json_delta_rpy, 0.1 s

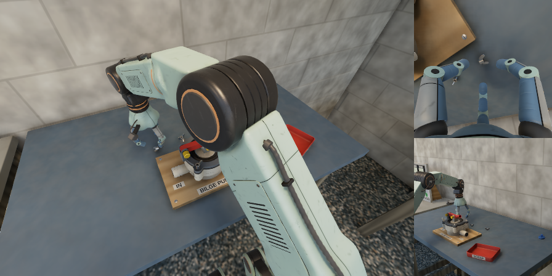R 545 171 56, 1 -6 -100, 87 49 -2, 57, tips 0 -37 147, 31 18 147, -31 18 147. Base. Camera 55 178 546, 62 -28 -73, -41 -91 0

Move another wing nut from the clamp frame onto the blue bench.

{"arm": {"position": {"x": 6.7, "y": 3.7, "z": 5.8}, "rotation": {"roll": 2.0, "pitch": -2.5, "yaw": -0.1}, "grip": 0.84, "thumb": {"thumb_x": 0.0, "thumb_y": -11.9, "thumb_z": 0.2}, "index": {"index_x": 10.3, "index_y": 6.6, "index_z": 0.2}, "middle": {"middle_x": -10.3, "middle_y": 5.5, "middle_z": 0.2}}}
